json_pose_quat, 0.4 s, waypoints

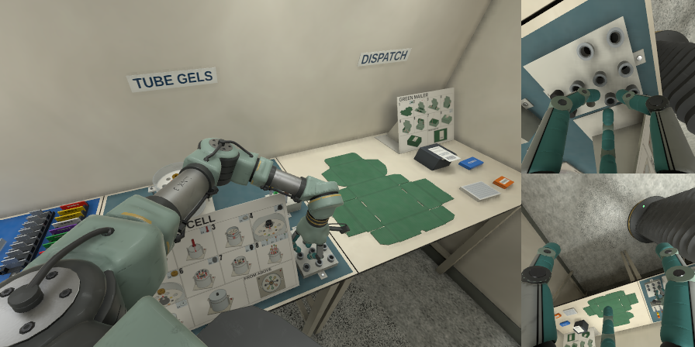R 309 -462 1345, 0 0 -100, 0 100 0, 142, tips 0 -82 147, 71 41 147, -71 41 147. L 484 123 918, -6 4 -100, -49 -87 -1, 28, tips 0 22 147, 19 -11 147, -19 -11 146. Base. Head 33 40. Camera 97 44 1549, 64 41 -65, 54 -84 0
{"right": {"position": [0.309, -0.462, 1.345], "rotation": [0.001, 0.000, -1.000, -0.001], "gripper": 0.142, "thumb": [0.000, -0.082, 0.147], "index": [0.071, 0.041, 0.147], "middle": [-0.071, 0.041, 0.147]}, "left": {"position": [0.484, 0.123, 0.918], "rotation": [0.013, -0.966, 0.255, 0.032], "gripper": 0.028, "thumb": [0.000, 0.022, 0.147], "index": [0.019, -0.011, 0.147], "middle": [-0.019, -0.011, 0.146]}, "base": [0.000, 0.000, 0.000], "head": [0.572, 0.701]}

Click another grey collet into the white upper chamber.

{"right": {"position": [0.308, -0.461, 1.345], "rotation": [0.001, 0.000, -1.000, 0.000]}, "left": {"position": [0.473, 0.134, 0.896], "rotation": [0.001, -0.980, 0.192, 0.043], "gripper": 0.027, "thumb": [0.000, 0.021, 0.147], "middle": [-0.019, -0.011, 0.147]}}
